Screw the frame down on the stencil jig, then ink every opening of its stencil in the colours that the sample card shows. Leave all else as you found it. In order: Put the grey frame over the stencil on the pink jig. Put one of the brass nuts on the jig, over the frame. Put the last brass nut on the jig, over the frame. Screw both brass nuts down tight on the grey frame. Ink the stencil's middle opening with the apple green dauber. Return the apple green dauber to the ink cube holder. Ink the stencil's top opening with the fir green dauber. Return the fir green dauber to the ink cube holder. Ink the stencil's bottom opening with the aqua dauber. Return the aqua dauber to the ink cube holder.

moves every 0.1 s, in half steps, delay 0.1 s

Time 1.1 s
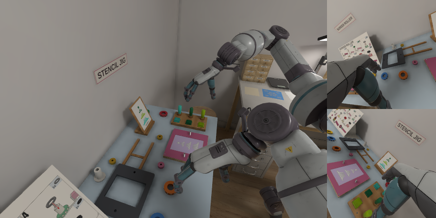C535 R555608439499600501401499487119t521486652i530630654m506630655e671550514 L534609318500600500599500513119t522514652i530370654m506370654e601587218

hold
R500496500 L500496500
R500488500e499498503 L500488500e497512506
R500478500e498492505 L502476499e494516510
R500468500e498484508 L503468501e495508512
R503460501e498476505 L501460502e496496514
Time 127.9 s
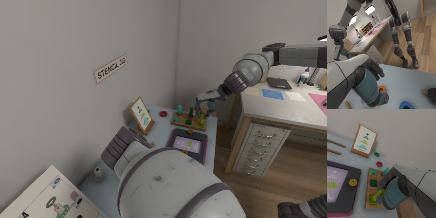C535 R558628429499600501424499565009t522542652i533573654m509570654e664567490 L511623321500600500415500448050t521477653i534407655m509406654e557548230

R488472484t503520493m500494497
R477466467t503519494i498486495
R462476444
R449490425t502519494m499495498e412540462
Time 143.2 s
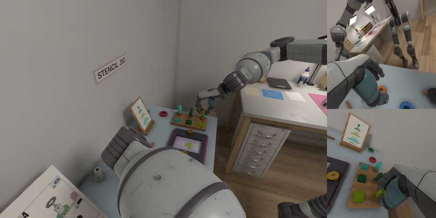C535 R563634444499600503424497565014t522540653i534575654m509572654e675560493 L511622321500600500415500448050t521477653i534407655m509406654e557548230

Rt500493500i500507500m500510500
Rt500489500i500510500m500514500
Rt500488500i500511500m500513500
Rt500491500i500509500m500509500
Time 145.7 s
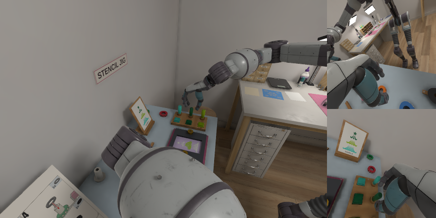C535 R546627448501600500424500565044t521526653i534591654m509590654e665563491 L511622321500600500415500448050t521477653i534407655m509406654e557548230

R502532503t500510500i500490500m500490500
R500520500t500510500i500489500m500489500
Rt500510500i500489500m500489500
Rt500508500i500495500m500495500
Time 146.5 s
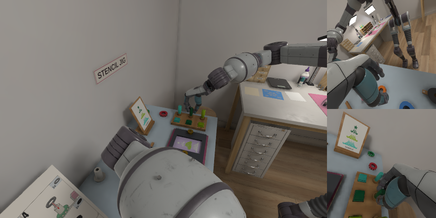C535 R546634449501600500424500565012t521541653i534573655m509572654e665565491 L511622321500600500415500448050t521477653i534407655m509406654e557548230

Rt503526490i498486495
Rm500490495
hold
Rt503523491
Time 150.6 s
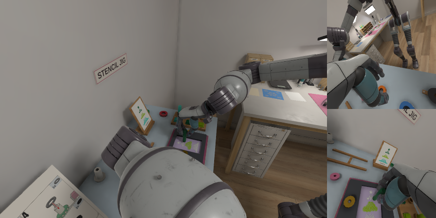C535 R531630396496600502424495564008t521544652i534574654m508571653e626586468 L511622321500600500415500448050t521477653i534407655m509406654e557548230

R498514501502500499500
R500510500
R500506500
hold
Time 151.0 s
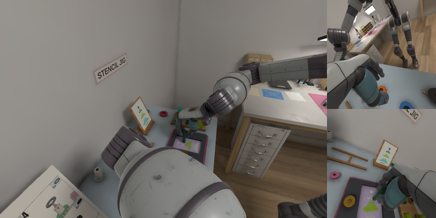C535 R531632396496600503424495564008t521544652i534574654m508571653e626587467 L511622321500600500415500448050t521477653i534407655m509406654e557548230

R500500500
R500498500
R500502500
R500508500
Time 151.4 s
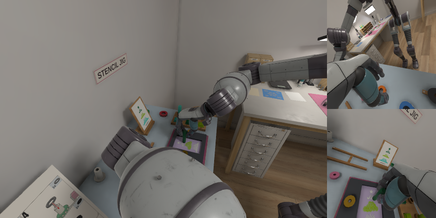C535 R531632396496600503424495564008t521544652i534574654m508571653e626587467 L511623321500600500415500448050t521477653i534407655m509406654e557548230

hold
R500504500
R500496500
R498488501
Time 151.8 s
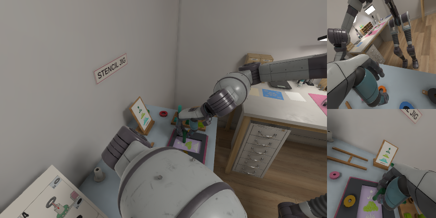C535 R531632396496600503424495564008t521544652i534574654m508571653e626587467 L511622321500600500415500448050t521477653i534407655m509406654e557548230

R495486496
R492492491e485494494
R493504492t502522492i497483494m500492497
R496512497
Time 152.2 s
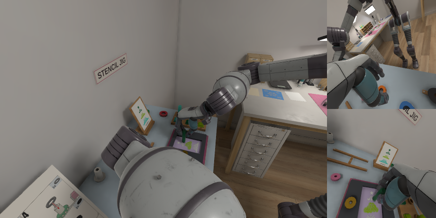C535 R530630395496600503424495564008t521544652i534574654m508571653e625587466 L511622321500600500415500448050t521477653i534407655m509406654e557548230

R500514500
R502512499
Rt503521493i496485494m500493497
hold
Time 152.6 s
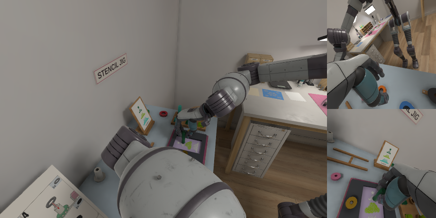C535 R530632395496600503424495564008t520544652i535573654m508571654e625587466 L511622321500600500415500448050t521477653i534407655m509406654e557548230

R500502500t503520493m500494497
R500498500t503519493i497485494
R500502500
R500506500
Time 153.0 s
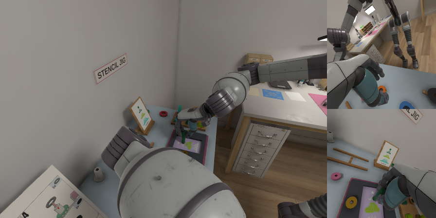C535 R530632395496600503424495564009t521544652i534574654m508571653e625587466 L511623321500600500415500448050t521477653i534407655m509406654e557548230

R500508500t503520493
R500506500
R500496500t503522492m500493497
R501488497
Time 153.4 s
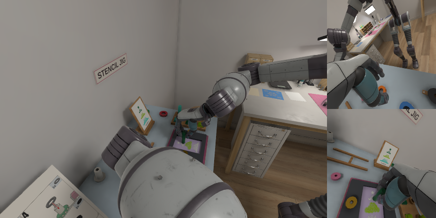C535 R530632395496600503424495564009t520544652i534574654m508571653e625587466 L511622321500600500415500448050t521477653i534407655m509406654e557548230

R503490489
R504492482
R504502486
R502510495
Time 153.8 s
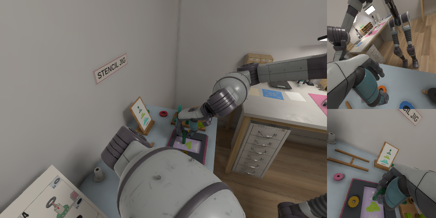C535 R530630393496600503424495564009t520544652i534574654m509572653e624587465 L511622321500600500415500448050t521477653i534407655m509406654e557548230

R500516500
R500514500
Rt504521492i497484493
hold
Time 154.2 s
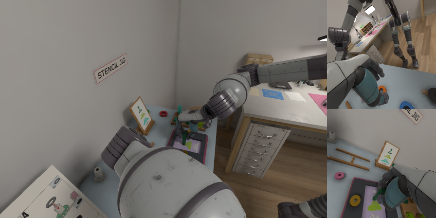C535 R531632393496600503424495564009t521544652i534574654m509571653e624589465 L511622321500600500415500448050t521477653i534407655m509406654e557548230

R500500500e496494500
R500496500t504522492i496483493e496492500
R500502500t504523491m500492496e498496501
R500508500m500492497
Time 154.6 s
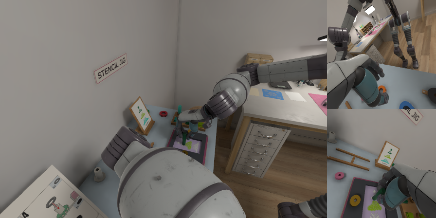C535 R531632392496600503424495564008t521544652i534574654m509571653e623588465 L511623321500600500415500448050t521477653i534407655m509406654e557548230

hold
hold
R500496500
R499488498
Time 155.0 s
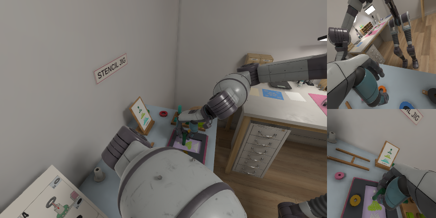C535 R531632392496600503424495564008t521544652i534574654m509571653e623588465 L511622321500600500415500448050t521477653i534407655m509406654e557548230

R495488491
R489492485
R491496489
hold
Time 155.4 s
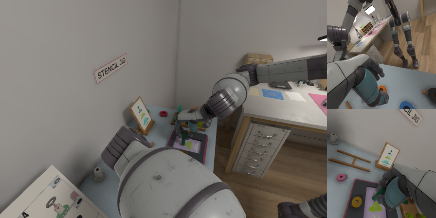C535 R529630391496600503424495564008t521544652i534574654m509571654e622588464 L511622321500600500415500448050t521477653i534407655m509406654e557548230

R499500498
Rt504522492
hold
R499506498503500498500
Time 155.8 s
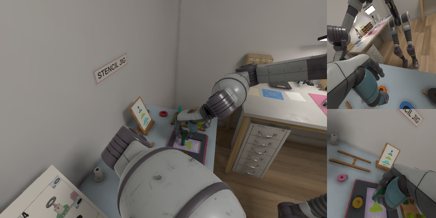C535 R529630390496600503424495564009t521544652i534574654m509571654e621588463 L511622321500600500415500448050t521477653i534407655m509406654e557548230

R501512497504500495500
R501514497
R500512500
hold
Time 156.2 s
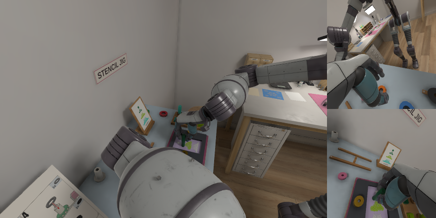C535 R529632390498600505424495564008t521544652i534574654m509571654e620589462 L511622321500600500415500448050t521477653i534407655m509406654e557548230

hold
R500500500
R498496501
R498502501
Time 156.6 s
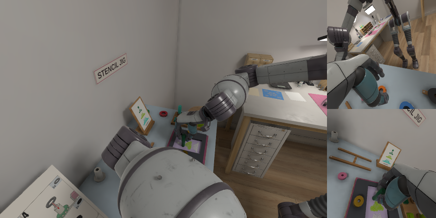C535 R529632390498600505424495564009t521544652i534574654m509571654e620589462 L511622321500600500415500448050t521477653i534407655m509406654e557548230

R500508500
R500508500
R501504502
R501496502
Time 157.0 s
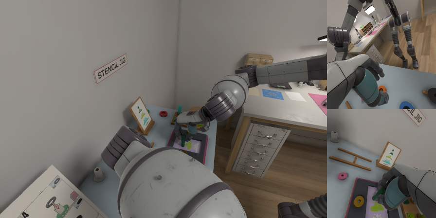C535 R529632390498600505424495564008t521544652i534574654m509571654e620589462 L511622321500600500415500448050t521477653i534407655m509406654e557548230

R499488503
R494486510e498486505
R492492518t503521493m499493497e502484508
R494504515
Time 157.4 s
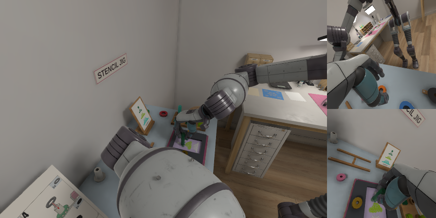C535 R528630391498600505424496564009t521544652i534574654m509571654e620588462 L511622321500600500415500448050t521477653i534407655m509406654e557548230

R498512505
R500514500
R500510500
R500508500
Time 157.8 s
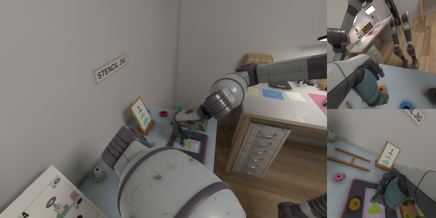C535 R528632393498600505424496564009t521543652i534574654m508571653e621587463 L511622321500600500415500448050t521477653i534407655m509406654e557548230

R502506499
R502500499
R501498497
R499504498
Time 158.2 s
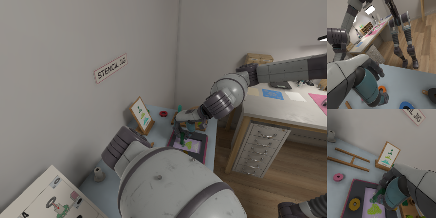C535 R528632393498600505424495564009t521543652i534574654m508571653e621587463 L511622321500600500415500448050t521477653i534407655m509406654e557548230

R500506500
R500506500
hold
R502496499
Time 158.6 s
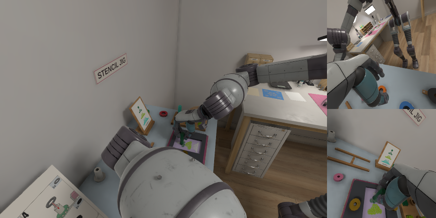C535 R528632393498600505424495564009t521543652i534574654m508571653e621588463 L511622321500600500415500448050t521477653i534407655m509406654e557548230

R500484500
R500462504
R503444514e496472514
R515452544e521466534
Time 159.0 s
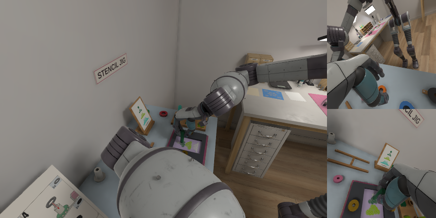C535 R528627393498600505423495564009t521543652i534574654m508571653e621587463 L511623321500600500415500448050t521477653i534407655m509406654e557548230

R526474575e552466551
R531492593e570468559
R531498597e576468558
R533502596e578466553
